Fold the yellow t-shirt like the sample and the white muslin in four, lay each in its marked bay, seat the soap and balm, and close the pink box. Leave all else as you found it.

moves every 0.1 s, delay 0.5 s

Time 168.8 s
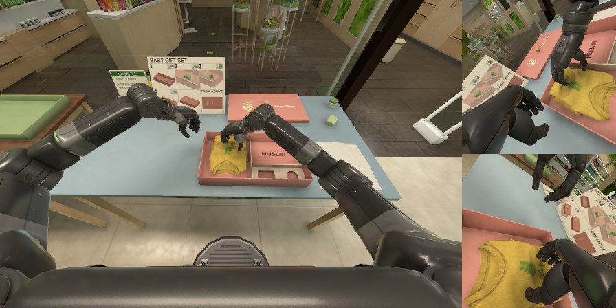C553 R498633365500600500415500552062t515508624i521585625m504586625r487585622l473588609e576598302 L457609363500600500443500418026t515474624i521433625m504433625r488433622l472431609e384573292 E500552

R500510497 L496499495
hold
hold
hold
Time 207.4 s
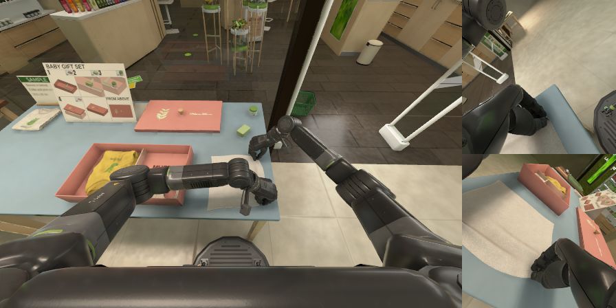C553 R527650360500600500400500502000t515538626i523552626m503548625r488547622l473549609e587599295 L529649307499600500400499502000t515462626i521448626m504449626r487453621l472449609e428601302 E500552

hold
hold
Li498522490
hold
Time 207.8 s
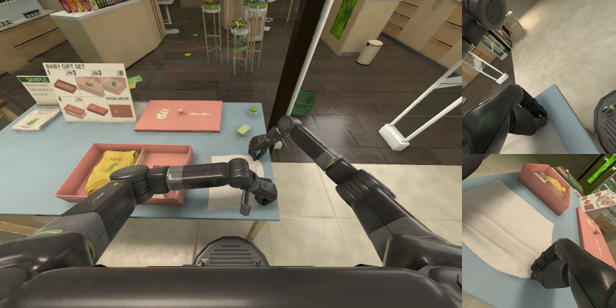C553 R527650360500600500400500502000t515538626i523552626m503548625r488547622l473549609e587599295 L529649307499600500400499502000t515460625i523449626m504449625r487453621l472451609e428601302 E500552

hold
R499501499500500499500 L498502500499500499500
R498498499 L496499500499500498500
R497494500500500498500 L495496500500500496500
R496492500500500498500t504529485i497484492 L495494499500500496500
R494491499500500497500 L494492499500499495500
R493491498500500497500 L493491499500499495500
R492490499500500497500 L492491499500499495500i498518491
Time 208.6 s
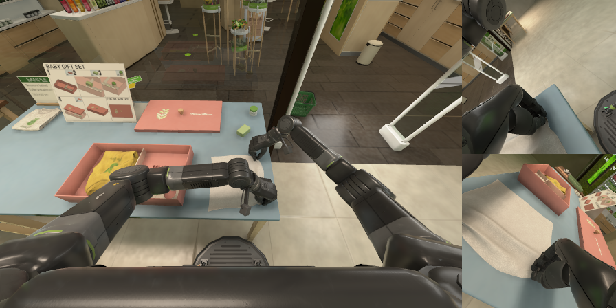C553 R527650360501600500400501502000t515538626i523552626m503548625r488547622l473549609e587599295 L528649307499600500400499502000t514458624i521448626m503449625r487453621l472451609e428601302 E500552

R491489499500500496500 L492490499500500494500
R489489499500500496500 L490490499500500493500
R488489499500499495500 L488491499500499493500
R486490500500499495500 L486490498500499493500
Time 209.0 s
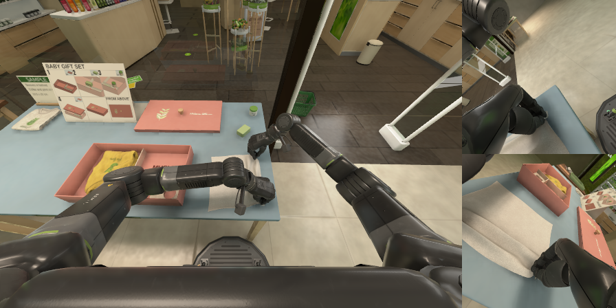C553 R526647360504600500400504502000t514547623i522550625m503548626r488547622l473549609e587598296 L527647307505600499400505501000t513456624i521451625m503448626r487453621l472451609e423601300 E500552

R484490499500499495500 L485491498499499493500
R483491499500499494500 L483492499499499493500
R482493499500499494500 L483494499500499493500
R481495499500499494500 L482494498500499492500
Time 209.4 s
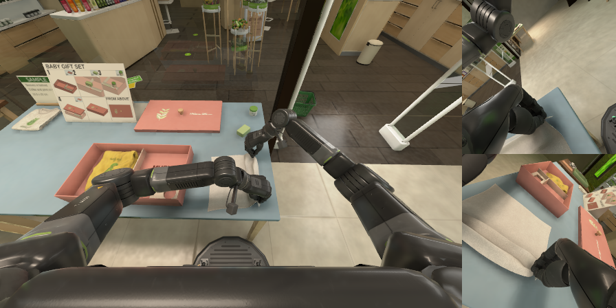C553 R523642359509600500400509502000t514547623i522550625m503548626r488547622l473549609e585596299 L524643306513599500401513501000t512456623i521451625m503448626r487453621l472451609e417601298 E500552

R480496499500499494500 L481496498499499492500
R480496499500499493500 L480497498499499492500
R478497499500499493500 L480498498500499493500
R478499498500499493500 L479500498500499493500
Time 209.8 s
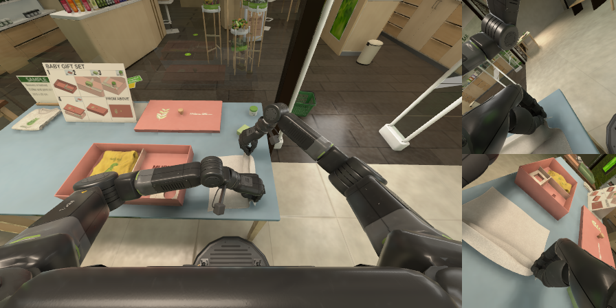C553 R517638359517599500401517501000t514547623i522550625m503548626r488547622l473549609e579593304 L517638306523597499403523499000t512456623i521451625m503448626r487453621l472451609e406600293 E500552

R478501498500499494500 L479502498500499494500
R479504499500499495500 L479505499499500494500
R479506499500499495500 L479506498500500495500i498517492
R479508499500500495500 L479508499500500495500
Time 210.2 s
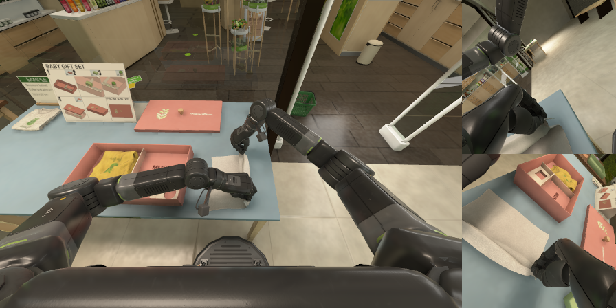C553 R510636359524597500403524500000t514547623i522550625m503548626r488547622l473549609e574591307 L511636306532595499405532498000t512456623i521452625m503448625r487453621l472451609e398598289 E500552

R479508499500500496500 L480509498500500495500
R481509499500499496500 L481510499499500496500
R482509499500499497500 L482509498500500497500
R483509499500499497500 L484509499500500497500
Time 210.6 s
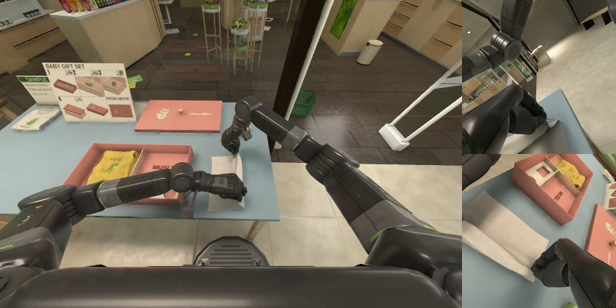C553 R502636359533595500405533498000t514547623i522550625m503548626r488547622l473549609e565589310 L504636305540591499409540497000t512456623i521452625m503448625r487453621l472451609e389596282 E500552

R484510499500499497500 L484510498500500497500
R485510499e481493503 L486511499499500497500
R486511499500499498500e484489503 L487511499499499497500
R488510499501500498500e485490504 L488511499
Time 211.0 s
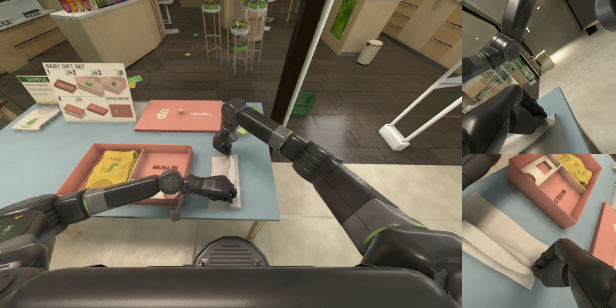C553 R494639358539592499408539497000t514547623i522550625m503548626r488547622l473549609e555588311 L496639305546589499411546497000t512456623i521452625m503448625r487453621l472451609e383595275 E500552

R488510499500500498500e484493501 L489511498500499498500
R490509499500500499500e485496501 L490510499
R491508500500499499500e486495500 L492509499
R495506500 L495506499
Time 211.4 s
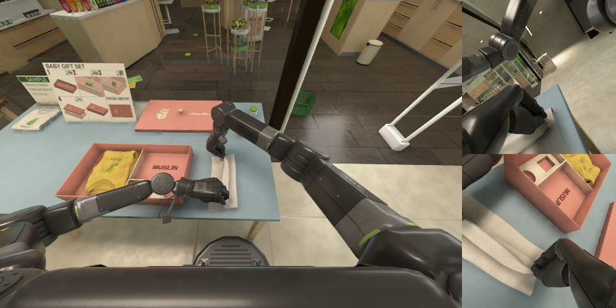C553 R488642358542591499409542496000t514547623i522550625m503548626r488547622l473549609e546587312 L489642304550587499413550497000t512456623i521452625m503448625r487453621l472451609e380596268 E500552

hold
hold
hold
R502496500501500501500 L502498500
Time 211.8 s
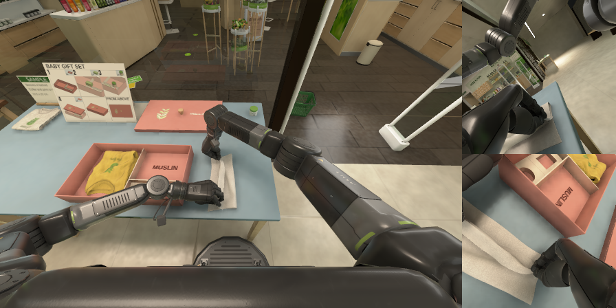C553 R483646358545589499411545496000t514547623i522550625m503548626r488547622l473549609e540583313 L485646304552585500415552495000t512456623i521452625m503448625r487453621l472451609e379597263 E500552

R504492500501501502500e512495505 L504494500500500501500
R506488500501501503500e516492507 L506490500500500502500
R507487500500501503500e516492506 L507489500500500503500
R507486499500500503500e516494504 L508488500500501504500
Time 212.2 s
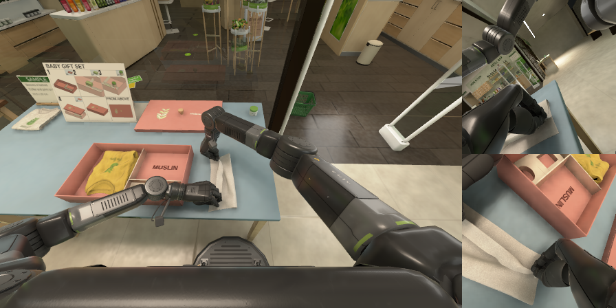C553 R481647358546589500411545495000t514547623i522550625m503548626r488547622l473549609e538583312 L483647304552585500415552495000t512456623i521452625m503448626r487453621l472451609e379597262 E500552

R509487500500500504500 L509488500500501504500
R510487500500501504500 L511489500501501504500e501489518
R511488500500501505500 L512490499500501505500
R512488500500501505500 L513490500500501506500
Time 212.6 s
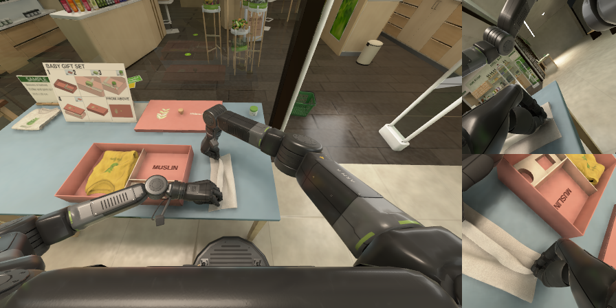C553 R482644358544590500410544496000t514547623i522550625m503548626r488547622l473549609e542581314 L484645304551586500414551495000t512456623i521452625m503448625r487453621l472451609e378596264 E500552

R514488501500501505500 L515489501500500506500
R516489500500501506500 L518490501501500506500
R518489500500500507500 L521490500501501507500
R520491500500500507500 L522492500500501508500
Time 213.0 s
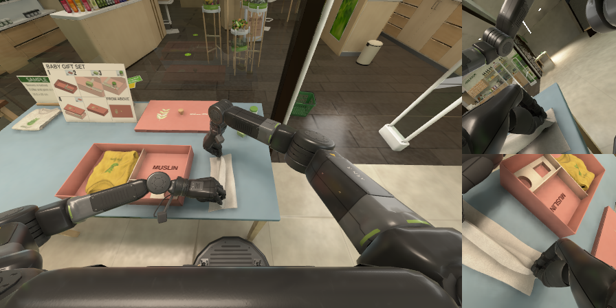C553 R486638358539592500408539497000t514547623i522550625m503548626r488547622l473549609e551580315 L488640304546589499411546497000t512456623i521452625m503448626r487453621l472451609e379591272 E500552

R521493500500501507500 L523493500500501508500
R522496500500501507500 L523496501500500508500
R522499500500501507500 L523499501501500508500
R524502500500500507500 L523502501501500507500
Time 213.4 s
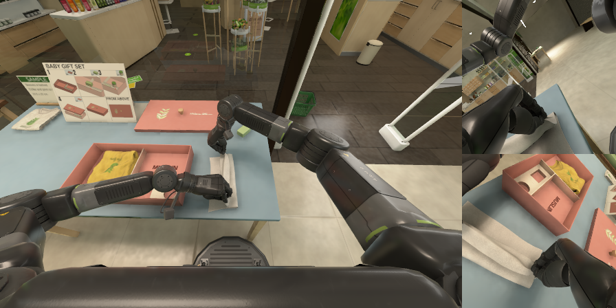C553 R491633358531595500405531498000t514547623i522550625m503548626r488547622l473549609e561580315 L494636305539592500408538498000t512455623i521452625m503448626r487453621l472451609e383589280 E500552

R525506500500501507500 L523504500500501507500
R527509501500501506500 L523507500500501507500
R527510501500501506500 L523508500500501507500
R526511500500500506500 L523509500501501507500
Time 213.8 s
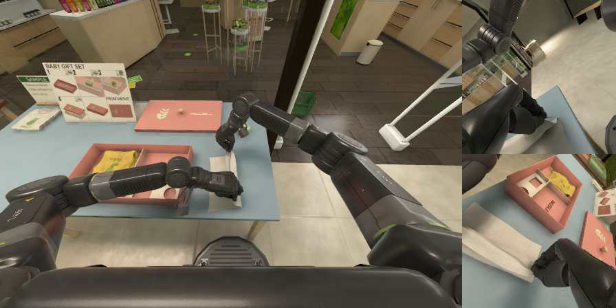C553 R497631359523597500403523499000t515547623i522550625m503548626r488547622l473549609e569582313 L501633305530596499404530499000t512455623i521452625m503448626r487453621l472451609e389591287 E500552

R524512500500500505500 L522509500501501507500
R522513500500501504500 L520510500501500506500
R521512500500501504500 L518510500500500505500
R519513500500501503500 L517511500500500504500
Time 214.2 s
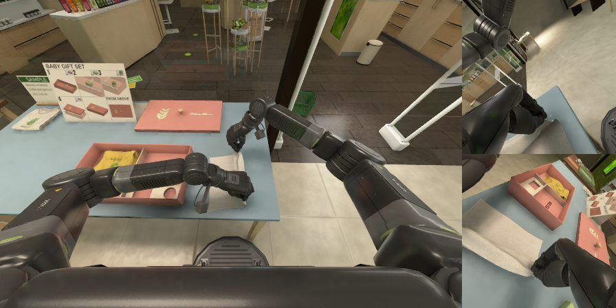C553 R507632359514599500401514500000t515547623i522550625m503548626r488547622l473549609e579585308 L510635306520598499402520500000t512455623i521452625m503447626r487453621l472451609e400593295 E500552

R518514500500501503500 L516512500500501504500
R516515500 L515513500501501504500
R515515500500500502500 L513513500501500504500
R513515500500500502500 L512512500501500503500
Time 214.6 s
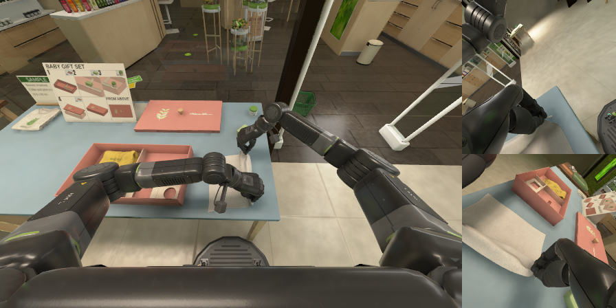C553 R516637359507600500400507501000t514547623i522550625m503548626r488547622l473549609e586588304 L518638306511599499401511501000t512455623i521452625m503447626r487453621l472451609e412595300 E500552

R512515500 L511512499500500502500
R511513500500501501500 L510512499500500502500
R509512500 L508511499500500502500
R506508499 L505507500
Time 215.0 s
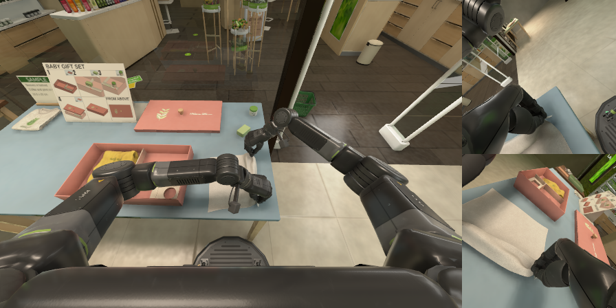C553 R524642359503600500400503502000t514547623i522550625m503548626r488547622l473549609e591591299 L525643306504600499400504502000t512455623i521452625m503447626r487453621l472451609e422597303 E500552

hold
R500501500501500500500
L499501499
hold
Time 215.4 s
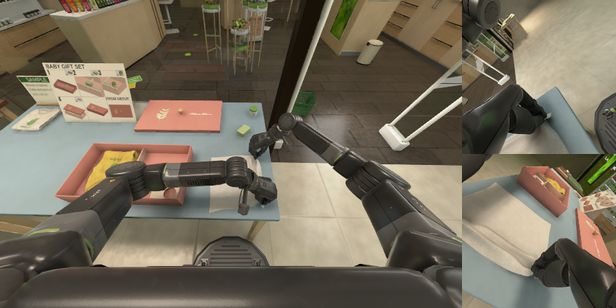C553 R528647360500600500400500502000t514547623i522550625m503549626r488547622l473549609e592593297 L529647306501600499400501501000t512455623i521452625m503447626r487453621l472451609e427599303 E500552

hold
R500502500
L500502499
R500503499
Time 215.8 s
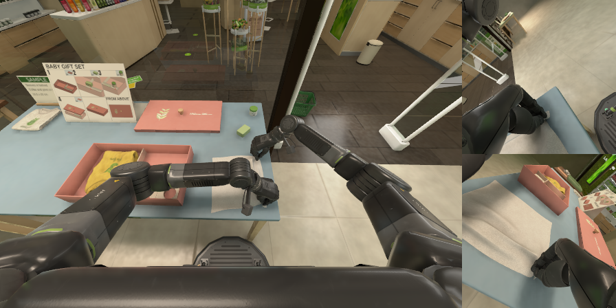C553 R529649360500600500400500503000t514547623i522550625m503549626r488547622l473549609e592593296 L530648306500600499400500502000t512455623i521452625m503447626r487453621l472451609e429599303 E500552

L500503499
R500503500
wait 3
Rt504522488i497485493m502493495r499502500l499502500 Lt506477489i498513494m501508496r500497501l499498500
Rt502503497i499499499m501506499r499510501l497510501 Lt504496497i500499499m501497498r500492501l498491501
Rt500481502i499518501m501516500r499519501l498523501 Lt503516501i500481502m501483501r499475502l499480501
R499502499t500475503i499524501m501526502r500521500l500520500 Lt503524502i500478501m501480500r499477500l501477500
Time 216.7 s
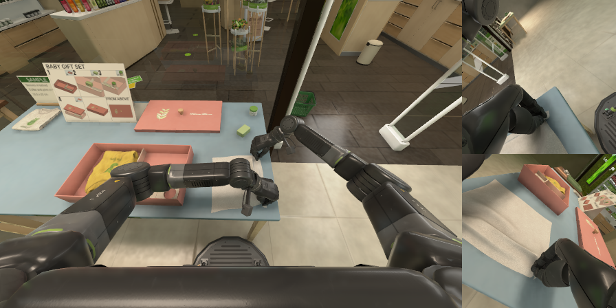C553 R530649360500600500400500503000t514547623i522550625m503549626r488547622l473549609e592594297 L530649306500600500400500502000t512455623i521452625m503447626r487453621l472451609e429599303 E500552

Rt501474502i498521499m501520499r501513499l502513499 Lt504528502i499480500m501484500r501484499
Rt500485500i498515497r501508499l502507499 L499500500t501514500i499489499m500493499r501493498l501492499
Rt500494499i499505498r500506499l501505499 Li500495499r501497499l501497499
Ri500500501m500499500r500504500 Lt500499500
Ll500499500
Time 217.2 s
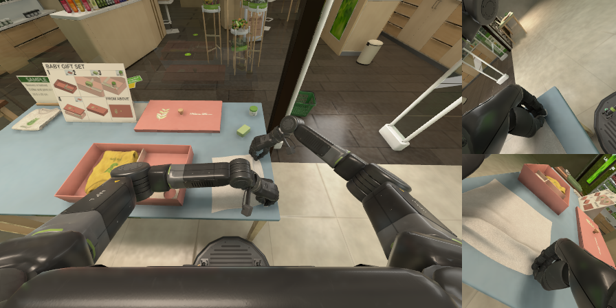C553 R530650360500600500400500503016t515533624i522564626m504565627r487565623l471569610e592594296 L530649306500600499400500502018t514467624i521436626m504433626r486432623l471432610e429599303 E500552

Ri500498501
hold
R500502500 L500502500
R500503500 L500503500
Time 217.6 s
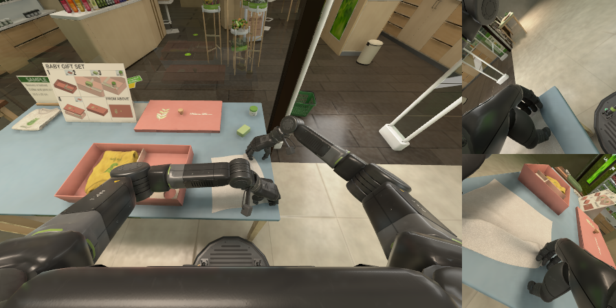C553 R529650360500600500400500503041t515519624i521576625m504575625r487574621l472576609e592594296 L530649306500600499400500502040t515481624i521426625m504426625r488425621l473424609e428599303 E500552

R500504499 L500503499
R500504499 L500503499
Ri500499500 L500503499
hold
L499503500
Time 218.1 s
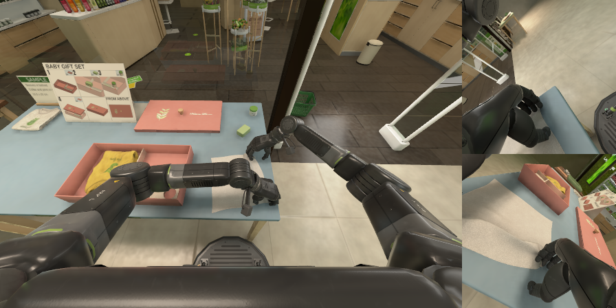C553 R529650360500600500400500503040t515519624i521575626m504574625r487574622l472577609e592594296 L530649306500600500400500501040t516480624i521426625m504426625r488425621l472423609e428599303 E500552

hold
Lt499500500
hold
R500503499 Lm501499501
R500499499 L499499500
R499494499499499499500 L498495499
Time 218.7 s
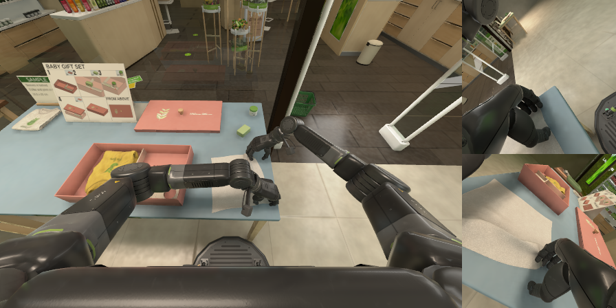C553 R529650360499600501400499503039t515519624i521574625m504574625r487574622l472577609e592594296 L530650306500600500400500501040t515481624i521426625m504426625r488425621l472423609e429600303 E500552

R498489500 L498490499
R496486499 L497487499
R495485499500499500500i500501500 L496486500501499500500m499501499
R494484499 L494486500
R491485499500498500500 L492486500500499500500
R488486498 L489486500
R484486498500498500500 L486486499500499500500
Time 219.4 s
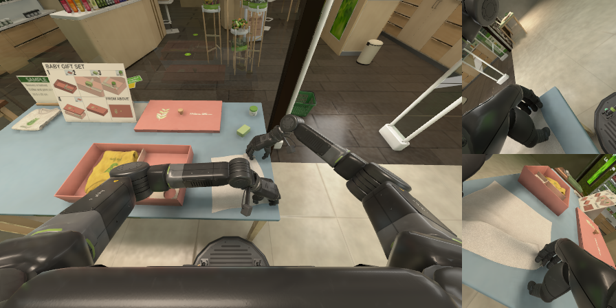C553 R529648360500600500400500502039t515519624i521573626m504574625r487574622l472577609e592593297 L530648306500600500400500502040t515481624i521426625m505425626r488425621l472423609e428599303 E500552

R481487497 L482487499500498500500
R477488496500498500500 L479489498
R474490496500498500500 L478490499500498501500
R473491497500498500500 L477491499
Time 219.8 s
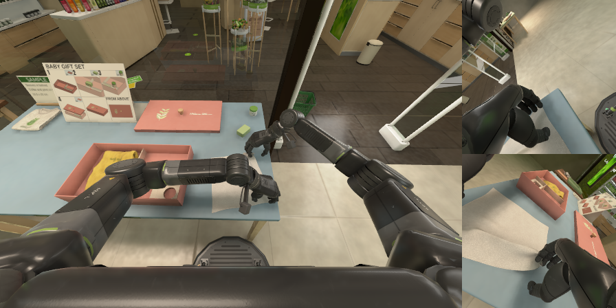C553 R527642359500600500400500500040t515519624i521574626m504574625r487574622l472577609e592591298 L527642306500600500400500500040t515481624i521426625m504426625r488425621l472423609e426597304 E500552

R474493497 L477492499500498500500
R476494497500499500500 L478494498
R479496497 L482496498
R487498498500499500500 L489498499500499500500
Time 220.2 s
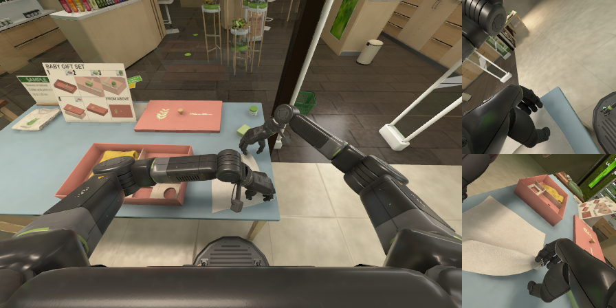C553 R520636358500600499400500498040t515519624i521574626m504574625r487574622l472577609e589590301 L521636306500600500400500498040t515481624i521426625m504426625r488425621l472423609e419594304 E500552

hold
hold
hold
hold
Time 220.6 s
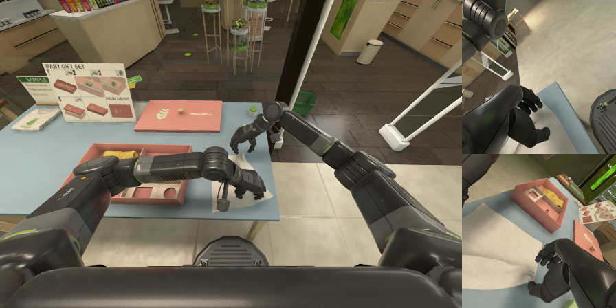C553 R509633357500600499400500496040t515519624i521574626m504574625r487574622l472577609e582589305 L511632306500600500400500496040t515481624i521426625m504426625r488425621l472423609e409591302 E500552

R502502500 L495501506500499501500
R504503500501500499500 L489501514500498501500
R507504501501501498500 L484501520500497501500
R507505501 L483501522500497500500
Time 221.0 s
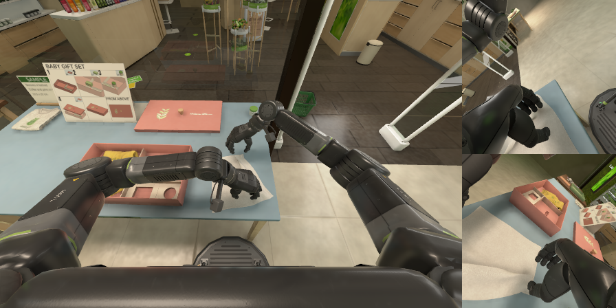C553 R507632357500600499400500495040t515519624i521574626m504574625r487574622l472577609e581589305 L509632306500600500400500495040t515481624i521426625m504426625r488425621l472423609e408591301 E500552

R508506501500501498500 L482501525500497501500
R508506501 L481502527500497501500
R508506501500500498500 L479502529500496501500
R508507501e505497499 L478502530500496501500
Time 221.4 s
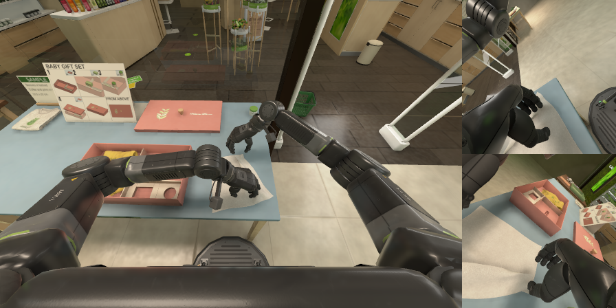C553 R508633357501600500400501495040t515519624i521574626m504574625r487574622l472577609e582589305 L507632309499600500400499493040t515481624i521426625m504426625r488425621l472423609e405590301 E500552

R508508500500500498500 L478502531500496501500
R508508501 L478503532500496502500
R507508500500501499500 L477505535500496502500
R507508500500501499500 L475507537500496502500e495491501
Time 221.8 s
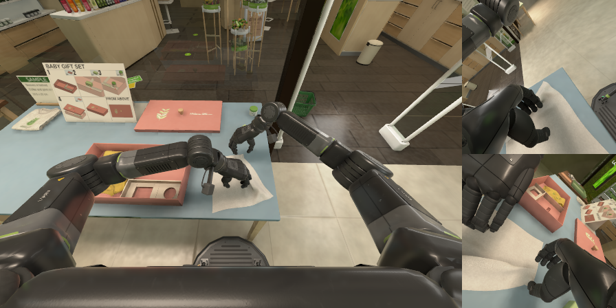C553 R511635358503600500400503496040t515519624i521574626m504574625r487574622l472577609e583590304 L500632319498600500401498489040t515481624i521426625m504426625r488425621l472423609e401587299 E500552

R506508500 L475510538501495502500
R506509501501500499500 L476513537501495502500
R505510500 L481515531501497502500
R505510500500500499500 L486516522500498501500
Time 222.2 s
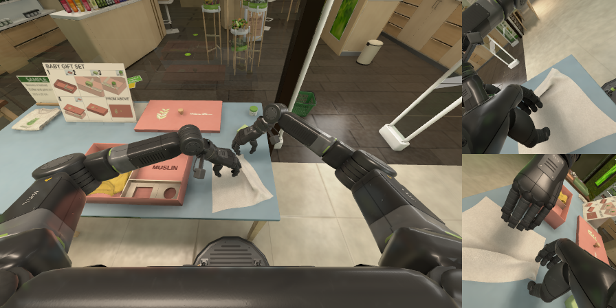C553 R514638358505600500400505496040t515519624i521574626m504574625r487574622l472577609e585589304 L491633332496600499401496484040t515481624i521426625m504426625r488425621l472423609e398584299 E500552

R503510500 L493516512
R502510500 L497516505
R501510500 L500516502501500501500
R501510500 L501516500
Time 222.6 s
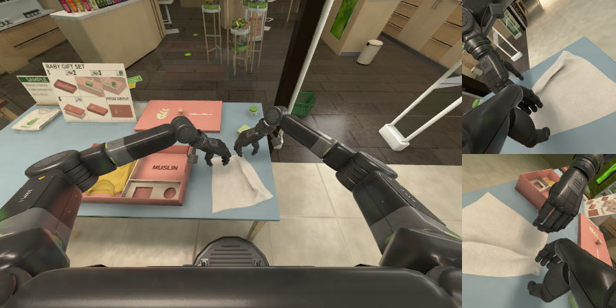C553 R517641359506600500400506497040t515519624i521574626m504574625r487574622l472577609e585590303 L481637347494600499403494478040t515481624i521426625m504426625r488425621l472423609e398583299 E500552

R500509500 L501515500
R500509499 L500513500
L500508500
R500503499 L500504499
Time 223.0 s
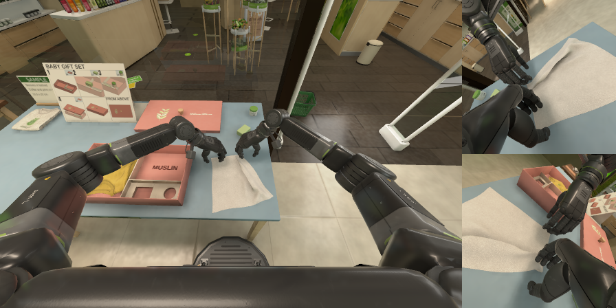C553 R518644359507600500400507497040t515519624i521574626m504574625r487574622l472577609e585591302 L478642352493600499403493476040t515481624i521426625m504426625r488425621l472423609e399585299 E500552

hold
hold
hold
hold
